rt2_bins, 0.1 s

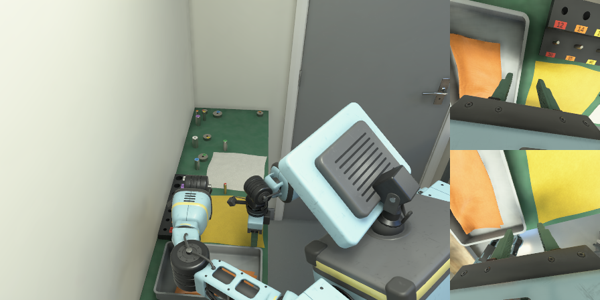R 471 31 99, -1 2 -100, 69 -72 -2, 50. L 609 162 98, 0 0 -100, 68 -73 0, 50. Base. Camera -171 670 1148, 62 -50 -60, -63 -78 0

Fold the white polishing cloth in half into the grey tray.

0 128 128 128 128 128 128 138 128 128 128 128 128 128 139 138 118 128
